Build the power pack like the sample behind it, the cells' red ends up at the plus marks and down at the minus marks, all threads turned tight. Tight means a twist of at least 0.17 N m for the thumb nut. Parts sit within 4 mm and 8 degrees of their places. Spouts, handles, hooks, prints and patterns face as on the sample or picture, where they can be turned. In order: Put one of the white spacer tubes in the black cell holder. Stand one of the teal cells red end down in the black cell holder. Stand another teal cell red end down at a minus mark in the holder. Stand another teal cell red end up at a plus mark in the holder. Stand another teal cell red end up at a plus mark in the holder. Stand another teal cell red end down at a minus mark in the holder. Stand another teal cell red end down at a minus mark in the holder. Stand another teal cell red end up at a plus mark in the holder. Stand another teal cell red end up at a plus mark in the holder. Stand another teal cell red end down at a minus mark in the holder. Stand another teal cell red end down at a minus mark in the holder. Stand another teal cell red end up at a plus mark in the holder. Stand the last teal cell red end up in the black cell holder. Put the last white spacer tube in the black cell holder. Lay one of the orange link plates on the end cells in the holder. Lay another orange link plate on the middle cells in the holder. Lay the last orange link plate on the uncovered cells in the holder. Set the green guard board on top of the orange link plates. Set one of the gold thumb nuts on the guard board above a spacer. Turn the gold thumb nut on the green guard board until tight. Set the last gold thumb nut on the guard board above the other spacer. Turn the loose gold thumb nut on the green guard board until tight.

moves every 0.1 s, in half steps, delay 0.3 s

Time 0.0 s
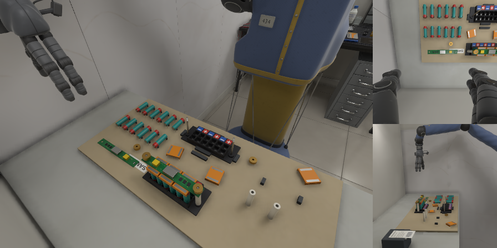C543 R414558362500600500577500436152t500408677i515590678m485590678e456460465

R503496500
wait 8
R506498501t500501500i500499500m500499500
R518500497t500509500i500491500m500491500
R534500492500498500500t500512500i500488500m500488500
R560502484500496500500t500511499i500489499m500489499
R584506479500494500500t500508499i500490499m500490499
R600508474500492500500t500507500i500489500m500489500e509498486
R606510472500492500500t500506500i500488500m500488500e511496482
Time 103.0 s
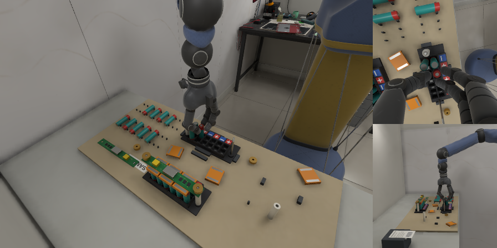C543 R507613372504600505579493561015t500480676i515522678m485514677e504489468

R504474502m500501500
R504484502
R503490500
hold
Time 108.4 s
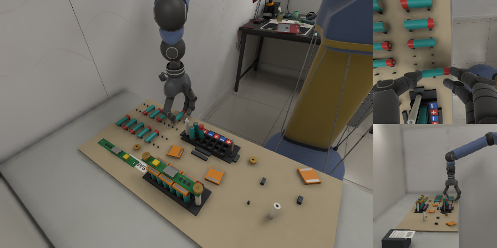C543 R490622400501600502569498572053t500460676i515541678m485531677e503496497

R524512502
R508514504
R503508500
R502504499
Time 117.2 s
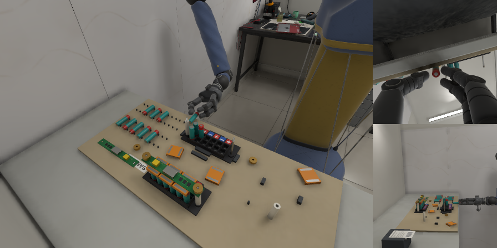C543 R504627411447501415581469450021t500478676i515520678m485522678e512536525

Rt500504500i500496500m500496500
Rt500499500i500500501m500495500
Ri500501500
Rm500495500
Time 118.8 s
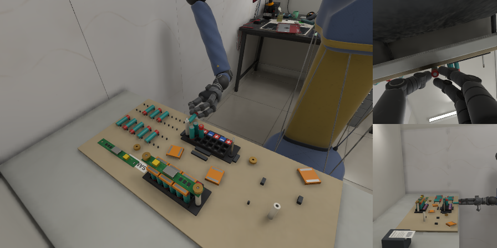C543 R504627411447501415581469450006t500482676i515516678m485506677e512536525

R503490500i500491497
R503478498t500506498
R502464493507500500500
R501452487515498497500
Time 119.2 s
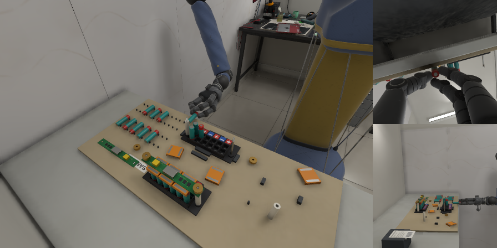C543 R504627411447501415581469450002t500484675i515516678m485500675e512536525

R501444477524496495500
R500442473530496493500
R500440470534494492500
R502442469536494491500
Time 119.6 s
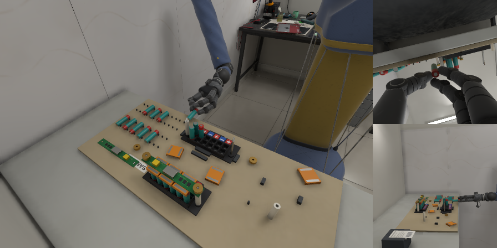C543 R504620408448508415580471448002t500484676i515516678m485500675e512528531

R503444470533494491500
R501448474531494492500
R500450476530494493500
R501452474530496493500
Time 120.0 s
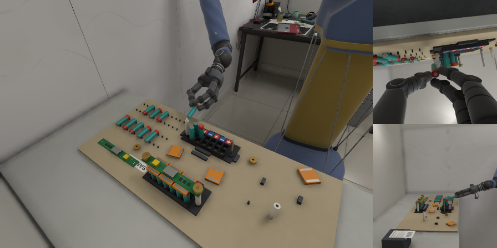C543 R504609401451531419580480444002t500484676i515516678m485500675e517511547

R501456474529496492500
R501462474527494493500
R500466476527494493500
R501468474529494492500
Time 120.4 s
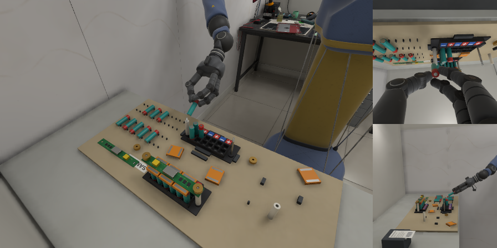C543 R504600396455550426581488443002t500484676i515516678m485500675e522503556

R502474472532492489500
R502478469535492490500
R501484464536490489500
R500488463538490487500
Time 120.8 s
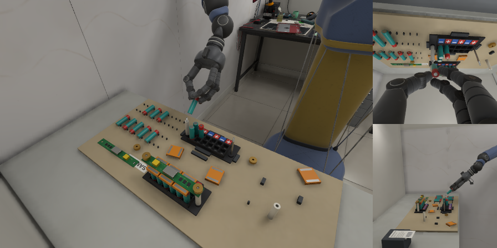C543 R503593390463568436584495445002t500484676i515516678m485500675e519504549

R502494462537490486500
R503500460537488486500
R503504460538488485500
R503506460535488484500
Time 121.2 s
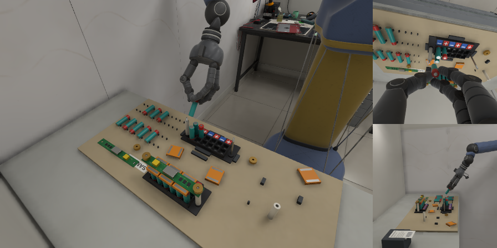C543 R502591383472583451587500450002t500484676i515516678m485500675e512508535

R503508460534486482500e477498370
R503508460534486482500i500490496e482476370
R504506465531488485500e488462382
R506504471525490490500
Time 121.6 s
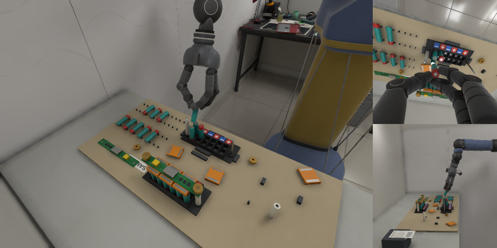C543 R502592376486595471591500459002t500484676i515516678m485500675e504511509

R504502475521492492500
R502508479520492490500e503436416
R500516476520492490500e509436407
R499530478519492491500e511458410
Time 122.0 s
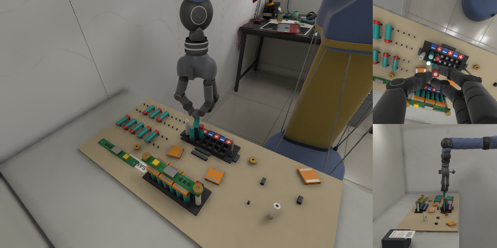C543 R503595369499600491594498466002t500484676i515516678m485500675e502505485

R501544487514494495500e509478434
R501546494e506484461
R503536500e505488479
R504518502e503492490
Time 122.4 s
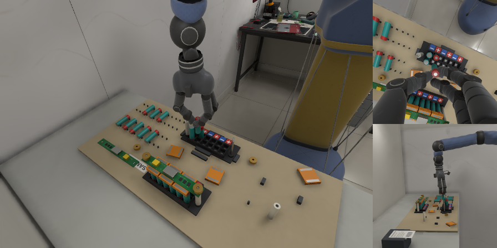C543 R502602364507600506596495472002t500484676i515516678m485500675e504492464

Re501502494
hold
R503498500
hold
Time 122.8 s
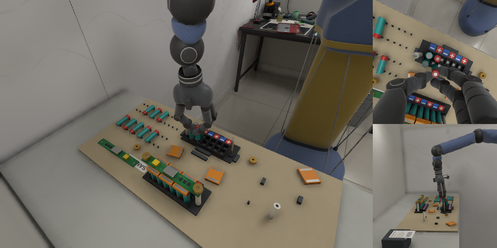C543 R502608365507600507596495472002t500484676i515516678m485500675e504490462

hold
hold
hold
hold
R502498506502500499500e501498494
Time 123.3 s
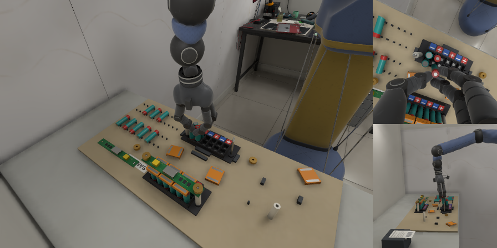C543 R502608364507600506596495472002t500484676i515516678m485500675e504490462

R500500510e502490496
R500502507e502490493
R504504505e501498492
R504506502e501498492
R504508502
R503508500
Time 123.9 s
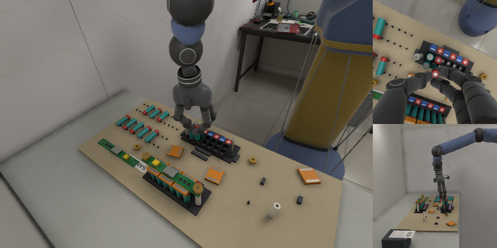C543 R502609366507599507596495472002t500484676i515516678m485500675e505488462

R501508502
R502508503
R504506502
R503502500
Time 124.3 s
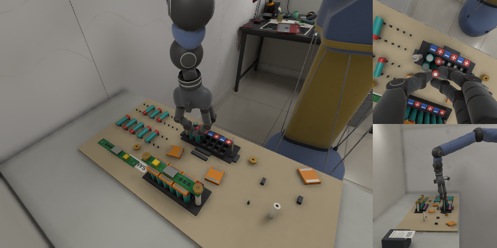C543 R502611366507599507596495472002t500484676i515516678m485500675e505487461

R503498500
hold
hold
hold
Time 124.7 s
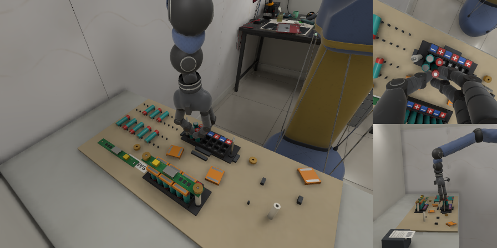C543 R502613366507599507596495472002t500484676i515516678m485500675e505488461

Rt500505498
Rt500502499i500495498
Rt500499500i500501500
Rt500499500i500502500m500502500
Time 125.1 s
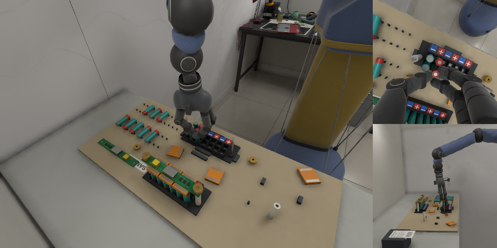C543 R502613366507599507596495472002t500484676i515516678m485500675e505489461

Rt500498500i500503500m500504500
Rt500497500i500503500m500505500
hold
Ri500501500
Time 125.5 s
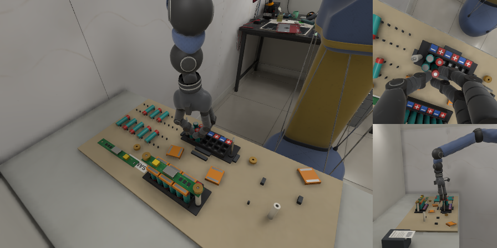C543 R502613366507599507596495472004t500482676i515518678m485500675e505489461

Ri500499500
R503494500
R503488500
R503478500i500499500
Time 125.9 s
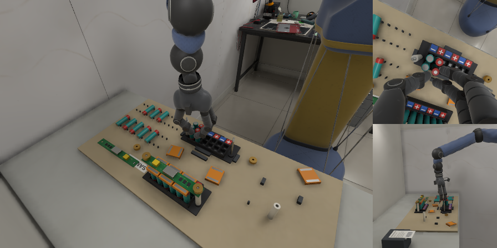C543 R502613366507599507596495472010t500480676i515520678m485505675e505489461

R503468500
R503468498m500506501
R503476498t500501501m500511503
R503486500m500511503
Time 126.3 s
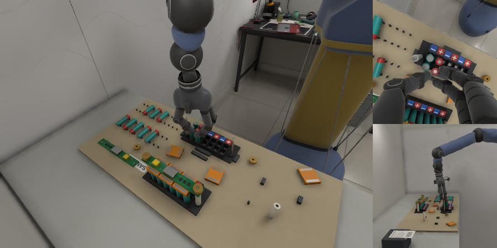C543 R502611366507599507596495472010t500479676i515519678m485505675e505488461

Rm500508502
Rm500505501
Rt500499500
R503496500
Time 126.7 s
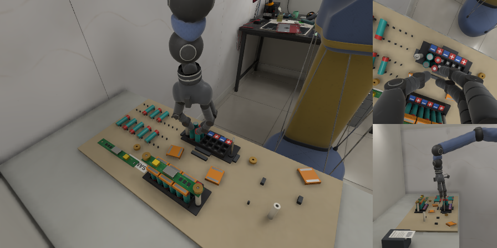C543 R502606366507600507596495472014t500480677i515519678m485514677e505486462

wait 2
R501488502t500495500i500505500m500505500
R500480503500504500500t500487500i500513500m500514500
R495478504499512498500t500480500i500521500m500521500
R486482505499520498500t500476500i500523500m500524500
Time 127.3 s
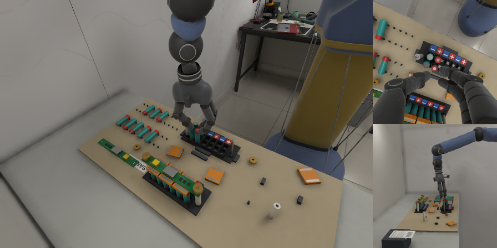C543 R502606366507599507596495472017t500479677i515519678m485519678e505486462

R479490508498526497500i500518500
R474500509498534497500m500510500e496512515
R473508510498536497500e496514515
R473508510498536497500e496518518
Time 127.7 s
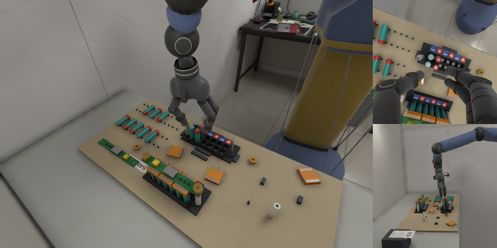C543 R500603366509599506593494464056t500460677i515538678m485538678e504486464

R471508511496538495500e495522521
R473508510496538495500
R473508510496538495500
R471508511498538494500
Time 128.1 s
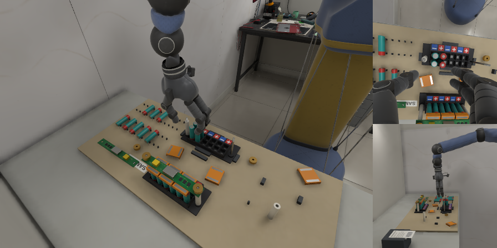C543 R493605368513599501578490438075t500451677i515548678m485548678e503489470

R473508510500536493500
R471508508500536493500
R473508510500536493500
R471508511500536493500
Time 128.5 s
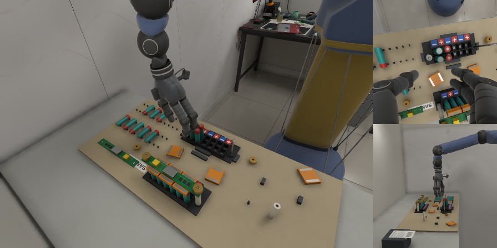C543 R487607370517599496559486421075t500450677i515548678m485548678e503492474

R473508510500536493500e499514508
R473508510501538492500e500512503
R473506510501536492500
R471508511501536492500
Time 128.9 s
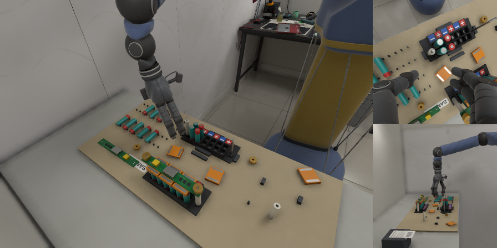C543 R480610372521597491535484408075t500450677i515548678m485548678e502496478

R471508511500536490500
R473510510502536489500
R473508510503536488500
R473508510503534488500
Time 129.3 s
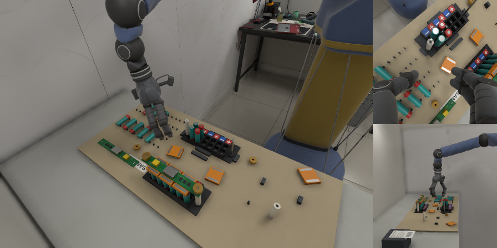C543 R474612374524596485506483402075t500450677i515548678m485548678e502499480

R473508510502534489500
R474508509503534490500
R477510509503532490500
R481512509501526492500e500512493
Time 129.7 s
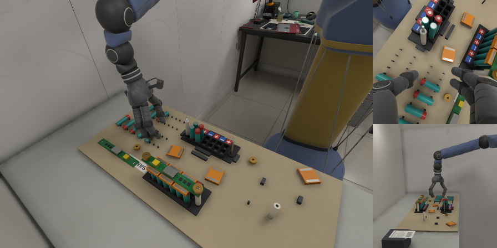C543 R467615376528594480478486403075t500450677i515548678m485548678e502503481

R489512505501516494500
R497506502
R501502502500502500500
hold
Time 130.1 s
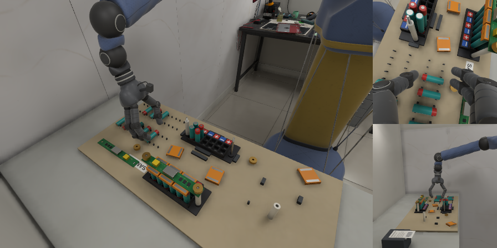C543 R461618378530592475455491411075t500450677i515548678m485548678e502506482

hold
hold
hold
hold
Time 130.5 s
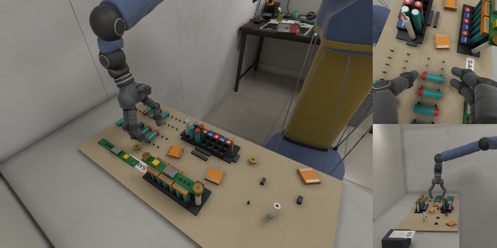C543 R460619378531592474452491412075t500450677i515548678m485548678e502506482

hold
R504502502
R504510502500498500500
R504518502
R504522502501498502500
R504518502
R503508500
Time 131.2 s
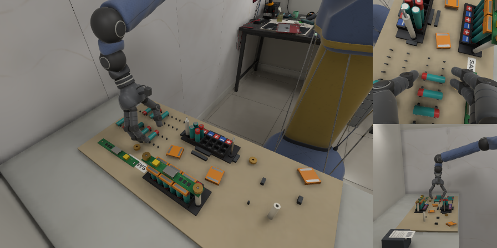C543 R460621378531592475453492412075t500450677i515548678m485548678e502507481

R504502502
hold
hold
hold
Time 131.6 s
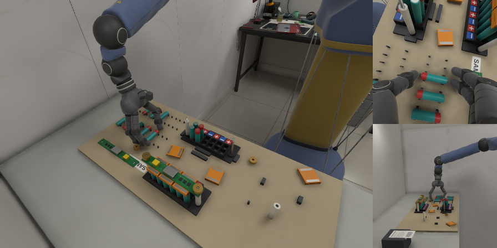C543 R460625378530592475454492412075t500450677i515548678m485548678e502508480

Rt500508500i500492500m500492500
Rt500512500i500488500m500488500
Rt500502500i500499500m500499500
Rt500505499i500496499m500496499
Rt500508498i500495499m500494499
Rt500511498i500492499m500491499
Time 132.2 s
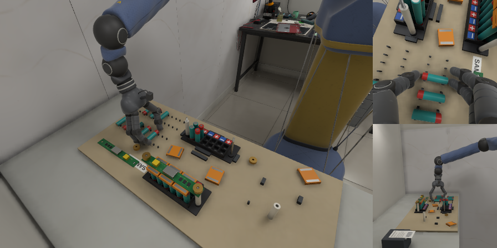C543 R461625378531592476454492412063t500456677i515542678m485542678e502508480

R503492500
R503488500498498501500t500510499i500495500m500489499
R506484501497494502500i500496499m500488498
R508478504498488504500m500486498
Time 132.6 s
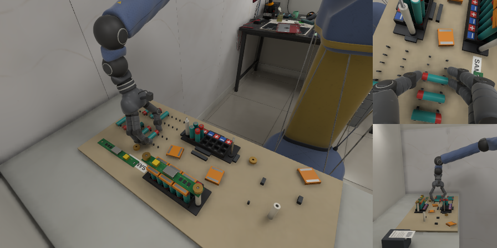C543 R461625378530592476454492412057t500460676i515536677m485541678e502509480

R512478506496480505500
R514484509494472509500
R517490513493466510500
R518490511493464510500
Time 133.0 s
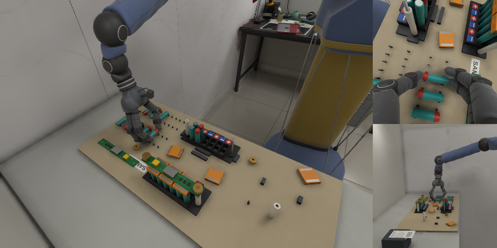C543 R461623379530592476458490410053t500461676i515531677m485542678e502507481

R517490510493466510500
R517492510495466511500e500488493
R518492511495464511500e498488494
R519490509493464510500e500490500
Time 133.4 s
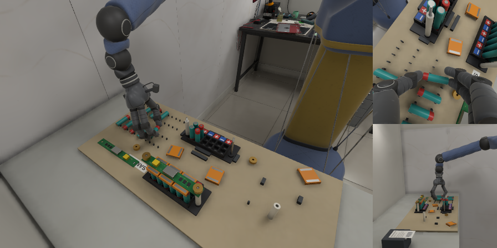C543 R464621381529593478482483403053t500461676i515531676m485542678e502505484

R518490511493466510500
R518490511493466510500
R518492511493464510500
R517492510493464510500
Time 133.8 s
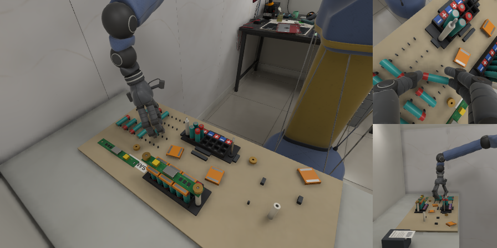C543 R467620383527594481509478403053t500461676i515531676m485542678e502502486

R517490510494464512500
R518490511494466512500
R518492511494466509500
R518492511496464508500
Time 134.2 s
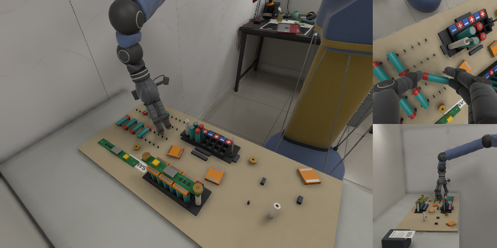C543 R471619385524596483537475411053t500461676i515531676m485542678e502500490

R517492510496464508500e501490494
R518492511496464508500
R518490511496464508500
R518490511496464508500
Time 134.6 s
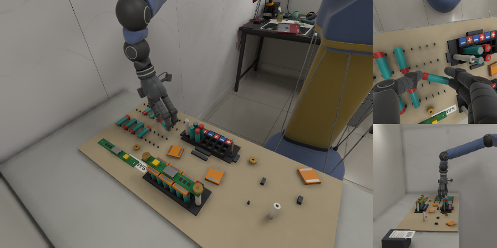C543 R474618387521597485561475425053t500461676i515531676m485542678e502499493

R517490510497464510500
R519492509497464510500
R518494511496464508500
R518496511498464507500
